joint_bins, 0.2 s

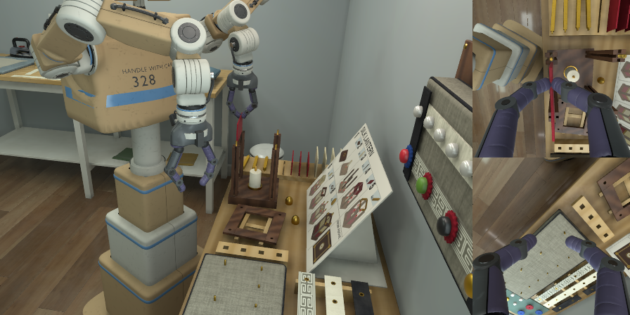R joints 120 13 -131 72 -67 38 73, 480 -238 251, -1 0 -100, 29 96 0, 36, tips 0 -26 146, 0 26 146. L joints 131 7 -116 112 -66 39 41, 299 152 269, -13 17 -98, 85 53 -2, 0, tips 0 8 145, 0 -7 146. Torso joints 598. Base. Camera 1013 -745 668, -57 70 -43, 77 64 3

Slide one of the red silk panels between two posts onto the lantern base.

128 128 128 128 128 128 128 72 128 128 128 128 128 128 126 128 127 129 129 125 129 0 128 128 128 128 128 128 128 128 128 128
